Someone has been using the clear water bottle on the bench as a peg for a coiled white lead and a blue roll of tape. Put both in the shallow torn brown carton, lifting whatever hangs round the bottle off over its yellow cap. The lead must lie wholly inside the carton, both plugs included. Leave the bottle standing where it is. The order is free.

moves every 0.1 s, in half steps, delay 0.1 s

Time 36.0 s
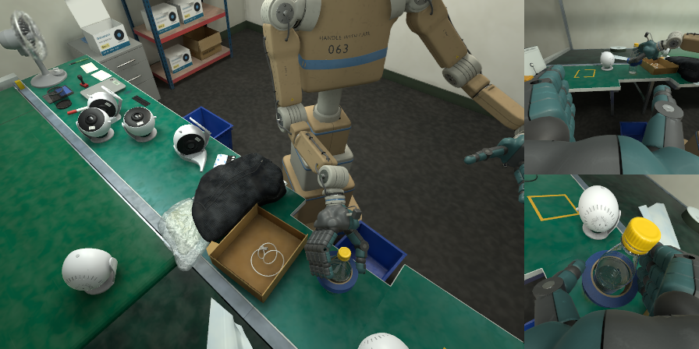C548 R553706344503551414405474482102t500436681i543564684m514564684r486564684l457564684e523676479 L690686411428507431431499572157t500597680i543407683m514407683r486407683l457407683e690655519

R497416500
R499412502
R499408502
R499402502
R496402502
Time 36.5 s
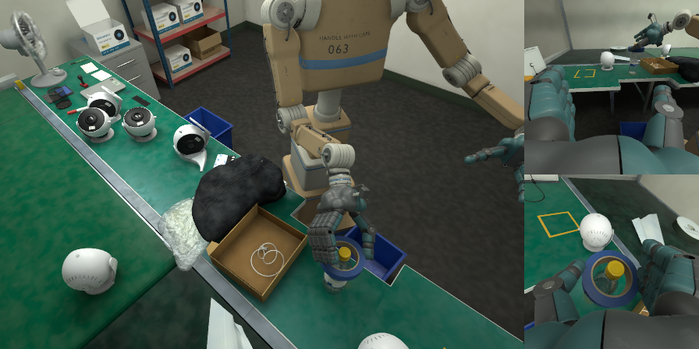C548 R553682344503551414405474482102t500436681i543564684m514564684r486564684l457564684e523674476 L690686410428507431431499572157t500597680i543407683m514407683r486407683l457407683e690655519

R483414504
R466432506497500500500
R440458509
R419482515498498499500
R409502520498496499500
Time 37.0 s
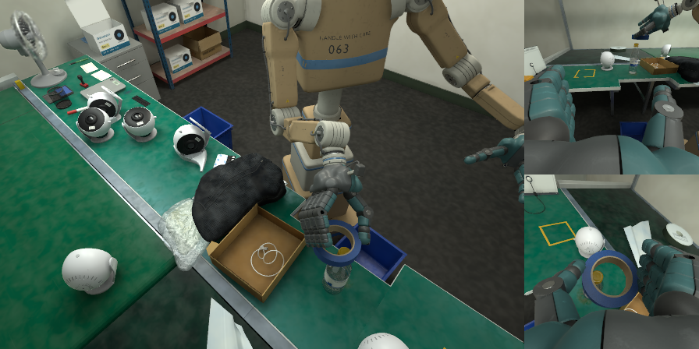C548 R544665345503550413405474482102t500436681i543564684m514564684r486564684l457564684e516672470 L690686410428507431431499572157t500597680i543407683m514407683r486407683l457407683e690655519

R410516523498496499500
R417530524498494499500
R425540523501494498500
R431550526503494500500
R437558528503494500500
